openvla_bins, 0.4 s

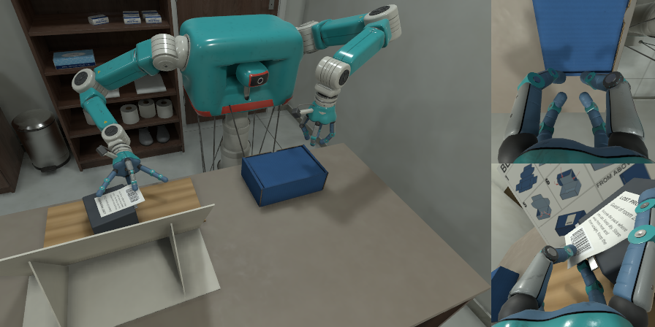R -312 70 847, 47 71 -52, -26 68 69, 0, tips 0 -3 122, 91 0 113, 0 6 122, -90 0 114. L 214 -77 926, -6 75 66, -92 -31 26, 30, tips 0 22 123, 22 0 123, 0 -22 123, -22 0 123. Base. Camera 1531, 6 -76 -65

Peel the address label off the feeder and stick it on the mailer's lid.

133 121 126 128 128 128 0 128 128 128 123 128 131 128 128 128 132 128 130 128 128 128 128 128 128 61 128 128 128 128 128 128 128 128 128 128 128 128 128 128 128
